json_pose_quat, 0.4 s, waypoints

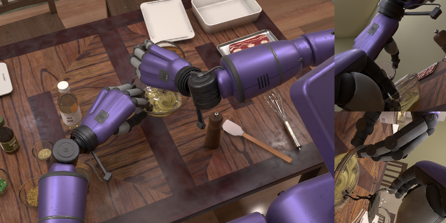R 887 165 171, 75 -43 -51, 50 87 0, 126, tips 27 6 218, 37 158 219, 7 160 219, -22 155 213, -46 151 192. L 780 285 87, 37 -64 -67, -34 58 -74, 2, tips 26 -66 217, 36 -96 220, 7 -92 219, -22 -104 213, -48 -92 191. Camera -104 537 1306, 56 -21 -80, -35 -94 0
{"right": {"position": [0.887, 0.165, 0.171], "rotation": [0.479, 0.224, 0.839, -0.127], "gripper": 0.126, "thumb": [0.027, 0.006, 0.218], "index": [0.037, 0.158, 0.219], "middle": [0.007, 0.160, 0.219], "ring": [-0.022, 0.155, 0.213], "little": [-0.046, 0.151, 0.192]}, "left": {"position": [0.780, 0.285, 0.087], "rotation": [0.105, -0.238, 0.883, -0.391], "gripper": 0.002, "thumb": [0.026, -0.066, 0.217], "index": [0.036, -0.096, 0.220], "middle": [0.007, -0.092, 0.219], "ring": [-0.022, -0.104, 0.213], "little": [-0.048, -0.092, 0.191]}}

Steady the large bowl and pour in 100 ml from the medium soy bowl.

{"right": {"position": [0.885, 0.164, 0.172], "rotation": [0.498, 0.221, 0.828, -0.132], "gripper": 0.111, "thumb": [0.025, 0.024, 0.219], "index": [0.037, 0.148, 0.220], "middle": [0.007, 0.153, 0.219], "little": [-0.048, 0.157, 0.190]}, "left": {"rotation": [0.106, -0.238, 0.882, -0.393], "gripper": 0.000, "thumb": [0.027, -0.075, 0.215], "index": [0.036, -0.089, 0.217], "middle": [0.007, -0.089, 0.217], "ring": [-0.022, -0.103, 0.212]}}
